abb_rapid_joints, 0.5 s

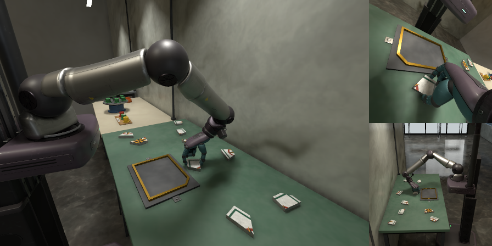R joints 29 76 48 73 -32 85 -142, 500 0 22, -2 0 -100, -95 32 2, 31, tips 15 15 124, 15 77 125, 6 44 69, -10 40 61, -21 40 55. Torso joints 778. Base. Camera 259 -557 425, 32 88 -35, 94 -34 0
MoveAbsJ [29.1,75.9,48.2,72.5,-32.4,85.4,-141.6], vmax, fine, tool0;
g_MoveTo 30.8;
Set_thumb [14.9,14.7,124.4];
Set_index [15.3,77.2,125.2];
Set_middle [6.3,43.9,68.9];
Set_ring [-9.7,40.1,61.2];
Set_little [-20.7,39.6,55.2];
Set_torso [777.9];
Set_base [0.0,0.0,0.0];

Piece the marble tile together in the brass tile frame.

MoveAbsJ [32.5,67.3,50.5,90.3,-33.4,81.8,-141.2], vmax, fine, tool0;
g_MoveTo 16.2;
Set_thumb [16.2,37.5,120.3];
Set_index [17.4,55.5,120.3];
Set_middle [6.3,43.9,62.9];
Set_ring [-9.7,41.0,57.3];
Set_little [-21.2,40.9,51.1];
Set_base [0.0,0.1,0.0];
